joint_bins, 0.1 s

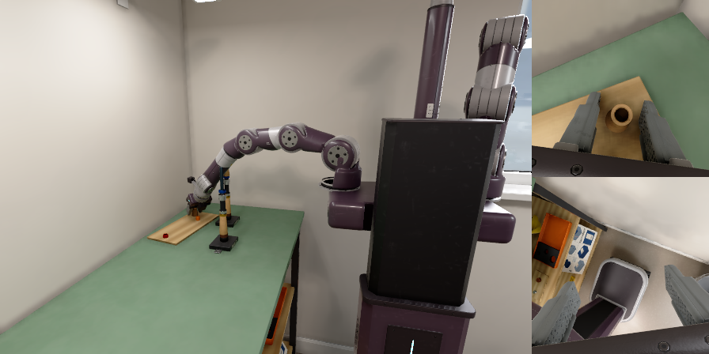R joints 27 -17 17 139 38 45 96, 286 -193 288, 24 36 -90, 51 -84 -20, 94. L joints 78 75 11 53 84 20 74, 270 812 33, 45 51 -73, 75 -66 0, 44. Torso joints 795. Base. Camera -831 231 504, 94 21 -25, 22 -98 0

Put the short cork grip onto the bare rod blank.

128 128 128 128 128 128 128 255 128 128 128 128 128 128 128 120 128 128 128 128
